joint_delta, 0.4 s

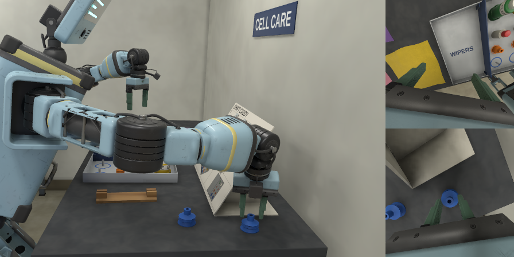R joints 111 70 -89 80 98 -77 -47, 533 -497 48, 12 18 -98, 83 -56 0, 38. L joints 115 51 -67 108 -83 111 -172, 469 268 207, 0 -1 -100, -77 -64 1, 110. Torso joints 409. Base. Camera -8 -1172 462, 45 86 -22, 89 -45 5

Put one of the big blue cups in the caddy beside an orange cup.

R490495499496499510499496 B500500500
